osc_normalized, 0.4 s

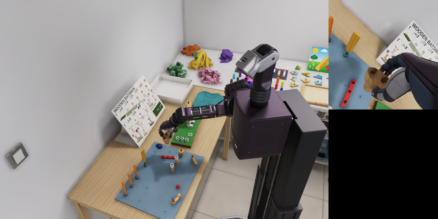R 375 -414 177, 0 0 -100, 88 -48 1, 32, tips 13 15 104, 20 60 105, 5 60 105, -8 36 48, -18 35 42. Base. Camera 392 758 1335, -1 -77 -63, -99 8 -8

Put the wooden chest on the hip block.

[-0.281, -0.426, 0.271, -0.007, 0.004, 0.041, 0.56, 0.000, 0.000, 0.000, 0.000, 0.000, 0.000, 0.000, 0.000, 0.000, 0.000, 0.000, 0.000, 0.000, 0.000, 0.000, 0.000, 0.000, 0.000]
